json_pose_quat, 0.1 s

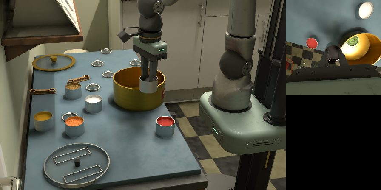R 397 126 981, 1 1 -100, 39 -92 0, 28. Base. Camera 638 1080 1452, -20 -86 -48, -98 22 2
{"arm": {"position": [0.397, 0.126, 0.981], "rotation": [0.002, -0.980, -0.199, -0.003], "gripper": 0.028}, "base": [0.000, 0.000, 0.000]}

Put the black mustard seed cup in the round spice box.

{"arm": {"position": [0.386, 0.078, 0.988], "rotation": [0.000, -0.980, -0.198, -0.001], "gripper": 0.032}}
